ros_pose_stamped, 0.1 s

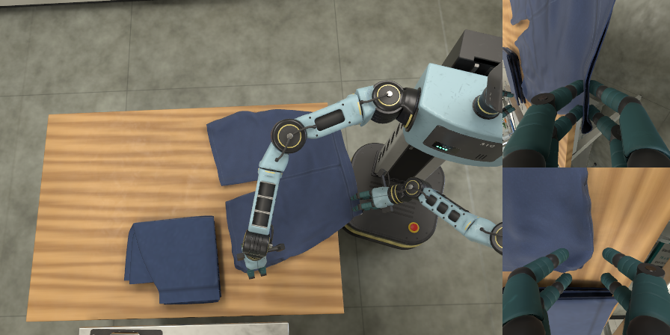R 551 -478 882, 15 -4 -99, 85 52 11, 40, tips 19 -28 131, 19 27 131, -19 27 131, -19 -27 132. L 259 -205 829, 24 -68 -69, -34 61 -72, 0, tips 19 7 131, 19 -8 133, -19 -9 132, -19 5 133. Base. Camera 688 -366 2420, -27 -13 -95, -29 95 -5
right_pose: {position: {x: 0.5512, y: -0.4783, z: 0.8821}, orientation: {x: 0.492, y: 0.867, z: 0.020, w: 0.077}}
right_gripper: {position: 0.0396}
right_thumb: {thumb_x: 0.0186, thumb_y: -0.0284, thumb_z: 0.1311}
right_index: {index_x: 0.0186, index_y: 0.0274, index_z: 0.1315}
right_middle: {middle_x: -0.0186, middle_y: 0.0273, middle_z: 0.1311}
right_ring: {ring_x: -0.0186, ring_y: -0.0273, ring_z: 0.1316}
left_pose: {position: {x: 0.2589, y: -0.2054, z: 0.8291}, orientation: {x: -0.208, y: 0.896, z: -0.390, w: 0.044}}
left_gripper: {position: 0.0000}
left_thumb: {thumb_x: 0.0189, thumb_y: 0.0070, thumb_z: 0.1315}
left_index: {index_x: 0.0186, index_y: -0.0076, index_z: 0.1330}
left_middle: {middle_x: -0.0186, middle_y: -0.0089, middle_z: 0.1320}
left_ring: {ring_x: -0.0186, ring_y: 0.0055, ring_z: 0.1329}
base: {forward: 0.0000, left: 0.0000, turn_left: 0.000}

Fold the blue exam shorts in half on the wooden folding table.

right_pose: {position: {x: 0.5518, y: -0.4679, z: 0.8708}, orientation: {x: 0.481, y: 0.876, z: 0.003, w: 0.045}}
right_gripper: {position: 0.0435}
right_thumb: {thumb_x: 0.0186, thumb_y: -0.0300, thumb_z: 0.1310}
right_index: {index_x: 0.0186, index_y: 0.0299, index_z: 0.1313}
right_middle: {middle_x: -0.0186, middle_y: 0.0298, middle_z: 0.1310}
right_ring: {ring_x: -0.0186, ring_y: -0.0297, ring_z: 0.1314}
left_pose: {position: {x: 0.2591, y: -0.2053, z: 0.8291}, orientation: {x: -0.208, y: 0.896, z: -0.390, w: 0.044}}
left_thumb: {thumb_x: 0.0186, thumb_y: -0.0245, thumb_z: 0.1101}
left_index: {index_x: 0.0186, index_y: 0.0373, index_z: 0.0948}
left_middle: {middle_x: -0.0186, middle_y: 0.0336, middle_z: 0.0968}
left_ring: {ring_x: -0.0186, ring_y: -0.0382, ring_z: 0.0950}
base: {forward: -0.0001, left: -0.0001, turn_left: 0.000}
